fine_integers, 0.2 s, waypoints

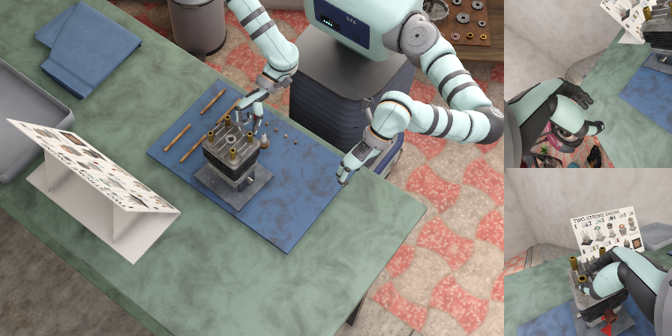R 574 32 242, 56 53 -64, 68 -73 -1, 1, tips 9 31 103, 14 51 105, 6 38 53. L 538 307 285, 0 1 -100, -99 17 0, 34, tips 13 -16 104, 17 -63 105, 4 -63 105. Base. Camera 1277 623 1719, -37 -31 -87, -62 79 -2
57382,3171,24181,-24086,-9465,-11297,63,944,3105,10300,1352,5083,10527,577,3772,5292,53821,30663,28521,-20175,24000,21,3421,1292,-1596,10404,1748,-6298,10541,357,-6256,10510,0,0,0

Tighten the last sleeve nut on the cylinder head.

57474,3042,24108,-24947,-8263,-11727,0,1805,5755,8938,1931,2274,9061,577,3798,5278,53825,30640,28543,-20043,24104,-51,3414,1283,-1573,10403,1743,-6298,10495,360,-6180,10507,-9,-12,-5
